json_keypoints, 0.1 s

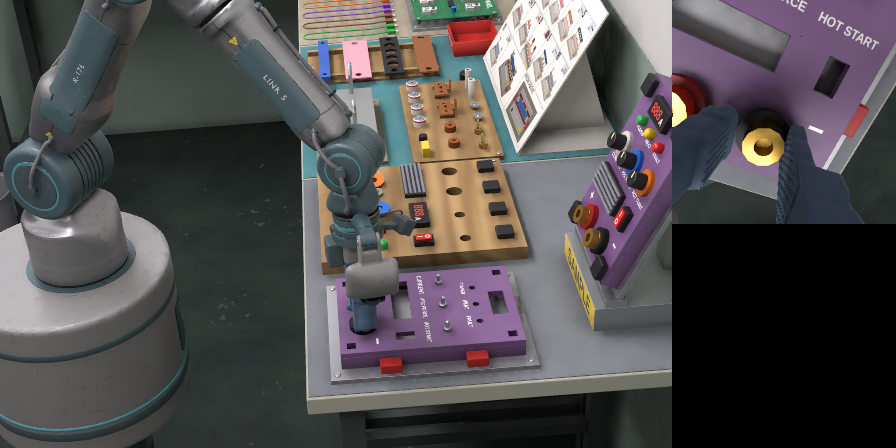R 385 -355 858, -2 -9 -100, -16 -98 10, 34. Base. Camera 2 -1546 1827, 24 81 -54, 94 -33 -7
{"arm": {"points": [387.1, -343.8, 977.8, 389.0, -328.5, 855.8, 380.5, -381.5, 860.9]}, "base": [0.0, 0.0, 0.000]}

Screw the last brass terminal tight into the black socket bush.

{"arm": {"points": [386.9, -343.2, 984.3, 388.3, -327.3, 862.3, 380.1, -380.4, 867.2]}}
